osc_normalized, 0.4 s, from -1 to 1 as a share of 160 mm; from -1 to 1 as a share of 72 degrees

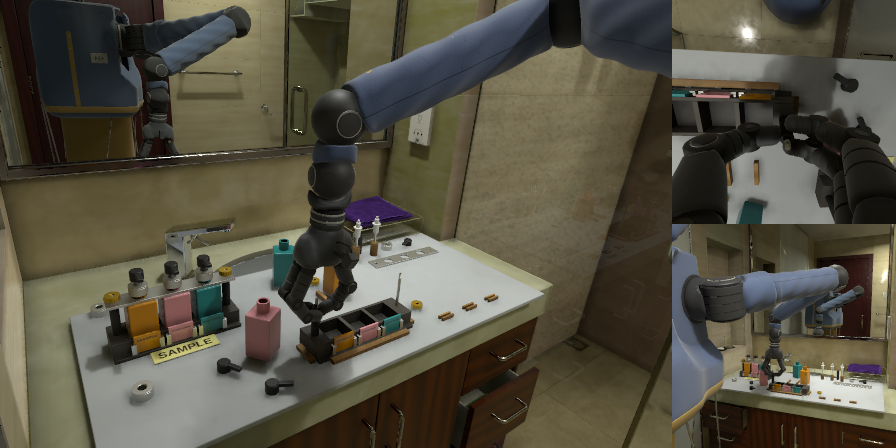R 702 -220 895, 0 6 -100, 17 98 6, 1, tips 0 -14 158, 15 10 160, -15 10 160. Base. Camera 192 242 1348, 67 -65 -37, -68 -73 6

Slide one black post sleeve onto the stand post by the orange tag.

[-0.002, -0.004, -0.001, 0.000, 0.000, 0.000, 1.00, 0.000, -0.014, 0.010, 0.000, 0.013, 0.008, 0.000, 0.013, 0.005, 0.000, 0.000, 0.000]
